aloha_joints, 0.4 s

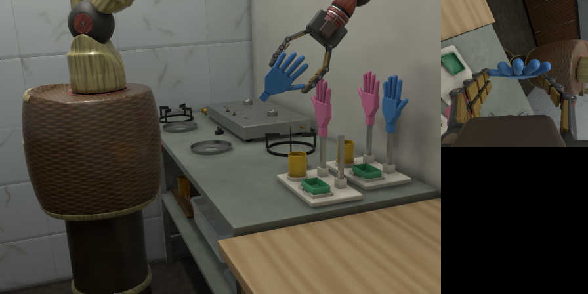R joints 16 46 7 71 -11 95 91, 554 -203 1150, -67 -2 -74, -73 23 65, 98. Torso joints 379. Base. Camera 216 -1432 1322, 11 96 -27, 99 -13 -5
[0.273, 0.809, 0.126, 1.246, -0.199, 1.662, 1.580, 0.74, 0.379, 0.000, 0.000, 0.000]

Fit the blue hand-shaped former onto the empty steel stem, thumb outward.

[0.322, 1.031, 0.046, 0.918, -0.212, 1.644, 2.283, 0.67, 0.379, 0.000, 0.000, 0.000]
